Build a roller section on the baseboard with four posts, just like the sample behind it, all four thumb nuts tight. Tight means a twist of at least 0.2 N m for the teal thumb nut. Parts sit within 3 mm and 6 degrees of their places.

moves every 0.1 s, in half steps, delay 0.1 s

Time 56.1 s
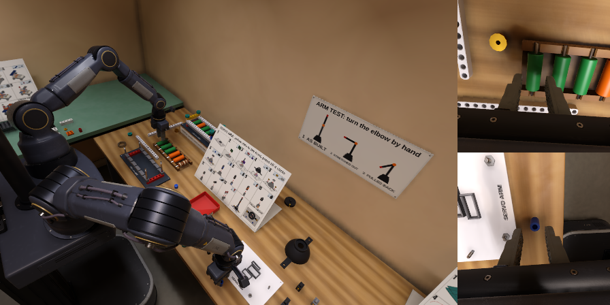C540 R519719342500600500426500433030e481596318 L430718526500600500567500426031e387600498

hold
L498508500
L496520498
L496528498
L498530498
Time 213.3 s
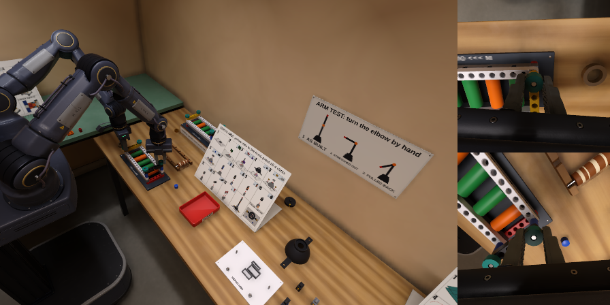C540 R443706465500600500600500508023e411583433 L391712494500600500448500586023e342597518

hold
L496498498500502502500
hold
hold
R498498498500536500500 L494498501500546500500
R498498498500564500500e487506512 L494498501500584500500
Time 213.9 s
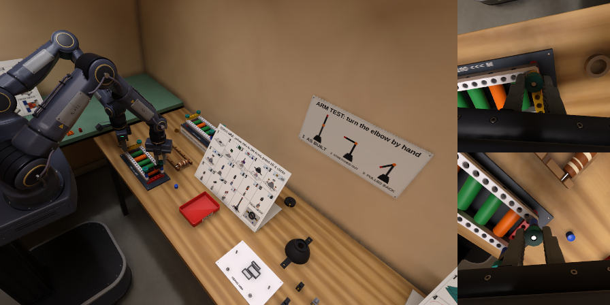C540 R443706465500600500600500496023e410583434 L391712494500600500459500591023e341598518

R498498498500550500500 L494498501500566502500
hold
hold
hold
R496498498500504500511 L496500500502504500512
hold
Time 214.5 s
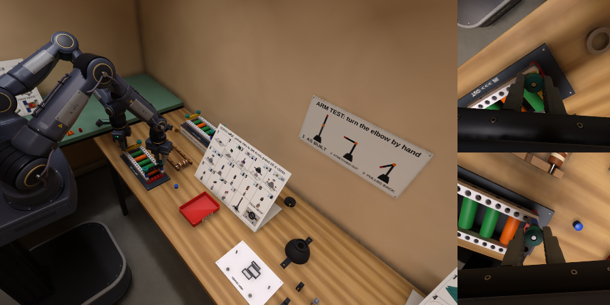C540 R443706465500600500595500470023e408584435 L390712493500600500494500600023e340599520

hold
hold
hold
hold
R502488498 L500486498
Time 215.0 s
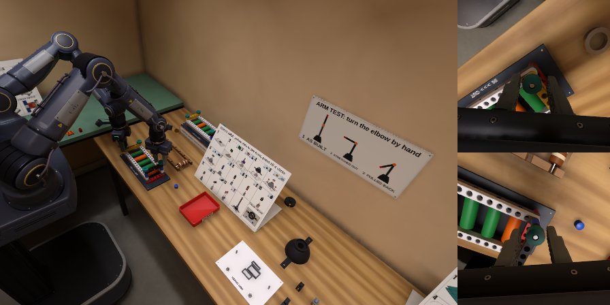C540 R442706465500600500595500468035e408584435 L390713494500600500496500600035e340599520

R500470498 L500464498
R505446495 L494444503500490500500
R517430488 L486430514500474500500
R532424478500500500515 L477428525500462500515
R547424470 L473438531498452500500
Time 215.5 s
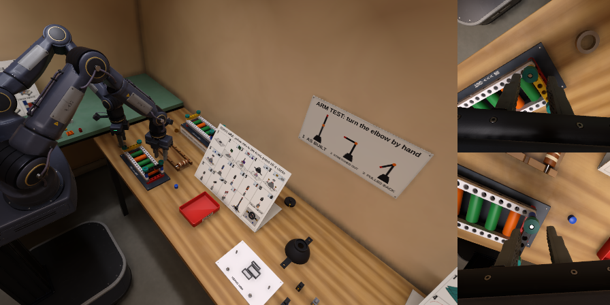C540 R444696464500600500595500468035e406577431 L389702495500600501487499599035e335591519

R555432467 L472450534498446500500
R555440467 L472452535500444500500
R543452473 L470452534500446502500
R530466480 L470454534500446502500
R517480488 L472456534500448500500
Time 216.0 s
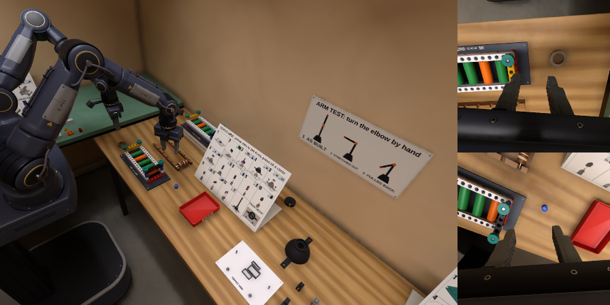C540 R458679457500600500595500468050e409570421 L381687505500600500441500581035e321579515

L473458531500452500500
L477464527500460500500e469480492
L484474518500472500500
L491486509500482500500
L496494502
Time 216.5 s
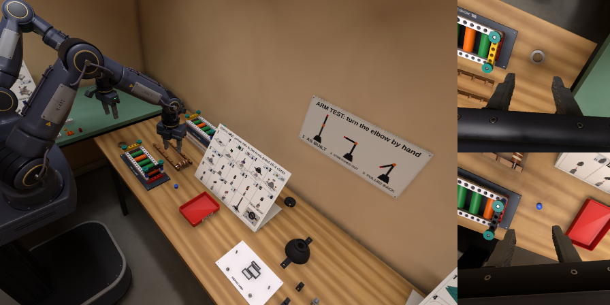C540 R460676456500600500595500468050e409569420 L375677513500600500414500551050e312571512

hold
L500498498
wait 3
R500498496 L500498496
hold
hold
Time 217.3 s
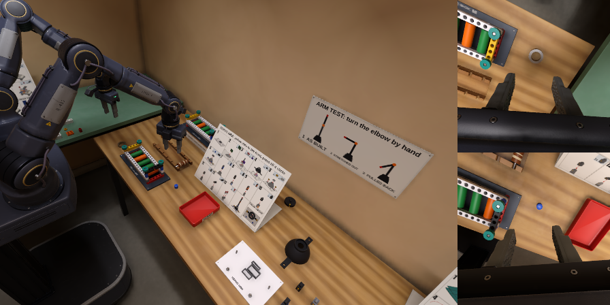C540 R460676455500600500595500468050e409569420 L375676513500600500412500548050e311571511

hold
hold
hold
hold
hold
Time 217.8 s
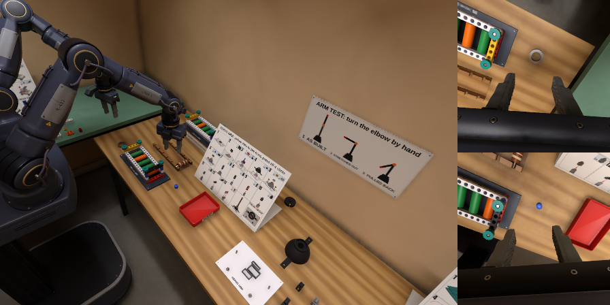C540 R460676455500600500595500468050e409569420 L375676513500600500412500548050e311571511

hold
hold
